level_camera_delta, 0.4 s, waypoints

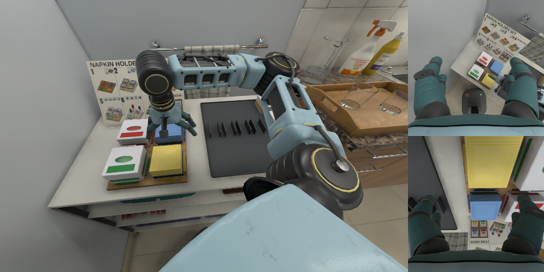R -110 343 322, -4 98 19, -99 -2 -12, 112, tips 18 -76 125, 19 76 125, -19 76 125, -19 -76 125. L -283 -107 196, -37 77 52, 77 -6 63, 112, tips 19 66 131, 19 -66 131, -19 -66 131, -19 66 131. Base. Head -41 49. Camera 504, 0 75 66, 100 0 0

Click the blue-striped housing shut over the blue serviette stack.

R657486555496501499500t500499500i500500500m500500499r500500499 L500500500 B500500500
